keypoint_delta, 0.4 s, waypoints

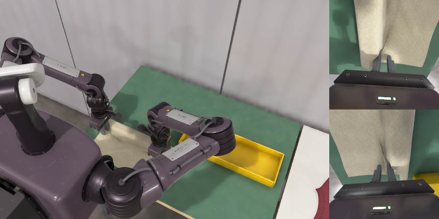R -16 1143 683, 0 100 0, 48 0 88, 16. L -265 1142 820, 0 100 0, -48 0 -88, 16. Base. Camera 1162, 0 77 64, 100 0 0

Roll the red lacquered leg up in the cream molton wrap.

R499476498492500487506500514 L500476498496500493504500507 B500500500
